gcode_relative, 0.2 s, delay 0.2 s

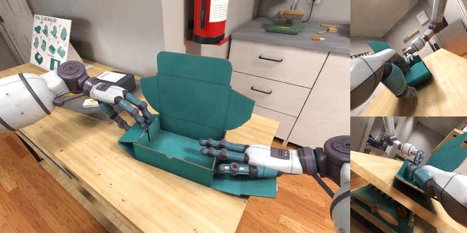R 637 -205 -22, -9 48 -87, -5 87 49, 36, tips 72 128 92, 38 178 119, 6 191 125. L 620 120 66, 5 -57 -82, -5 82 -57, 61, tips 21 -18 153, 30 -98 155, 5 -99 154. Base. Camera 298 -212 441, 68 39 -62, 47 -88 -3

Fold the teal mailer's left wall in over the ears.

T1 G91 G1 X0.0 Y0.0 Z0.0 A0.0 B0.0 C0.0 S20.6
T1 M100 (middle) 0.0 0.9 -1.8
T2 G91 G1 X0.3 Y-11.2 Z0.4 A-1.9 B0.0 C0.0 S59.4
T2 M100 (middle) 0.5 0.4 0.9
